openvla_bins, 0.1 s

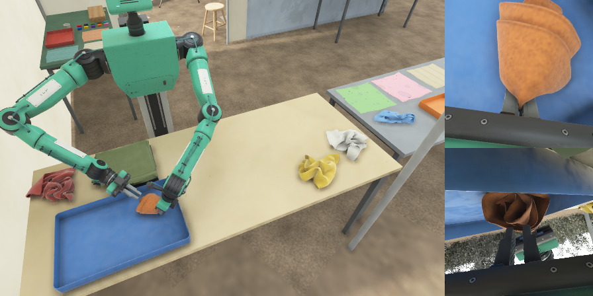R -383 213 1213, 82 56 10, 42 -71 57, 12. L -276 282 1218, -41 64 65, 32 -56 76, 3. Base. Camera 1870, -2 -70 -72

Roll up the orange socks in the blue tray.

127 128 128 128 128 128 28 128 128 128 128 128 128 10 128 128 128
